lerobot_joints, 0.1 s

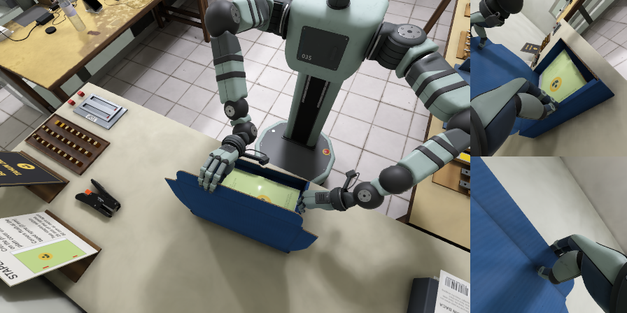R joints 120 5 29 89 -7 77 -36, 700 -56 1098, 96 4 -28, 28 2 96, 16, tips 12 26 103, 18 57 105, 4 53 104, -10 56 102. L joints 88 50 79 88 32 -22 -112, 548 152 861, 9 -20 -97, -36 91 -22, 0, tips 11 -38 103, 18 -39 104, 4 -38 104, -10 -39 102. Torso joints 689. Base. Camera 832 115 1606, -39 -28 -87, -48 87 -6
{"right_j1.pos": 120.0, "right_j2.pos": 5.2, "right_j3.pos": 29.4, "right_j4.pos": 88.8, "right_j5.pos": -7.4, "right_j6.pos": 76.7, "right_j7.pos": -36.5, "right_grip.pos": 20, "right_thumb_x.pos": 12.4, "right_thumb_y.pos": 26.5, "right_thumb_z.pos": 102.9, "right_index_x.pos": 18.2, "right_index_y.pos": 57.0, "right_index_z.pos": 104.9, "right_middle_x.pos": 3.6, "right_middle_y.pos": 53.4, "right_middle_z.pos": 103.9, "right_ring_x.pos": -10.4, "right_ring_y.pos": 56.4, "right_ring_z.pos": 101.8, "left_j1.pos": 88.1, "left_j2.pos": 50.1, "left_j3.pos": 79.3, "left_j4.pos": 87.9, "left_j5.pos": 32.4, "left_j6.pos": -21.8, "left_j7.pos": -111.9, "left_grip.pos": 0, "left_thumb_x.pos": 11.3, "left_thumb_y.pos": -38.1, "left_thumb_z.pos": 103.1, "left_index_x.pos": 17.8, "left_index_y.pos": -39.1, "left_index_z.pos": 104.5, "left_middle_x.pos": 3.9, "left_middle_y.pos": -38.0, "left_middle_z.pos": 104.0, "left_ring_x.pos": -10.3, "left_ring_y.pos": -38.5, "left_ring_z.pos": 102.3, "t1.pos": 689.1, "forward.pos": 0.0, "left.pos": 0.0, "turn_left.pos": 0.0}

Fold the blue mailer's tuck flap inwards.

{"right_j1.pos": 118.1, "right_j2.pos": 2.6, "right_j3.pos": 25.9, "right_j4.pos": 82.6, "right_j5.pos": -9.7, "right_j6.pos": 73.8, "right_j7.pos": -34.2, "right_grip.pos": 1, "right_thumb_x.pos": 13.4, "right_thumb_y.pos": 30.9, "right_thumb_z.pos": 102.5, "right_index_x.pos": 17.2, "right_index_y.pos": 50.6, "right_index_z.pos": 103.9, "right_middle_x.pos": 3.6, "right_middle_y.pos": 53.7, "right_middle_z.pos": 104.0, "right_ring_x.pos": -10.4, "right_ring_y.pos": 55.4, "right_ring_z.pos": 101.8, "left_j1.pos": 87.1, "left_j2.pos": 49.2, "left_j3.pos": 78.8, "left_j4.pos": 86.7, "left_j5.pos": 32.0, "left_j6.pos": -21.9, "left_j7.pos": -112.2, "left_grip.pos": 0, "left_thumb_x.pos": 17.1, "left_thumb_y.pos": -65.6, "left_thumb_z.pos": 86.6, "left_index_x.pos": 15.3, "left_index_y.pos": -21.8, "left_index_z.pos": 95.4, "left_middle_x.pos": 4.3, "left_middle_y.pos": -30.4, "left_middle_z.pos": 99.8, "left_ring_x.pos": -10.3, "left_ring_y.pos": -38.4, "left_ring_z.pos": 102.3, "t1.pos": 688.1, "forward.pos": 0.0, "left.pos": 0.0, "turn_left.pos": 0.0}
